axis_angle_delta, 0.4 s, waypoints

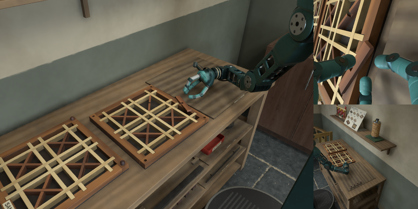R 515 -19 60, 31 79 -53, -20 -49 -85, 31, tips 0 -25 153, 20 12 152, -20 12 152. Base. Camera -98 803 745, 57 -56 -60, -70 -71 0

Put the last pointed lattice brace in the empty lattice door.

position: 0.0 0.7 -2.5; gripper: 3.2; thumb: 0.0 0.1 0.0; index: 0.0 0.0 0.0; middle: 0.0 0.0 0.0
base: 0.0 0.0 0.0
